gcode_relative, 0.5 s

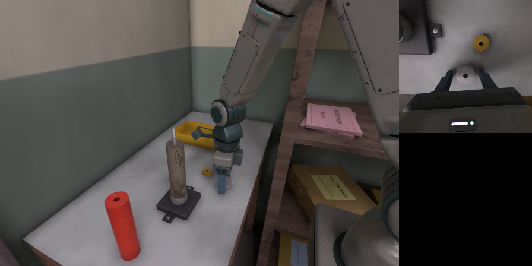R 407 -132 16, 0 -1 -100, 15 -99 1, 62. Camera 255 323 424, 41 -79 -46, -89 -45 -1

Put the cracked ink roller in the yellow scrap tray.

G91 G1 X2.0 Y-0.1 Z21.1 A-0.1 B-0.2 C-1.7 S62.0
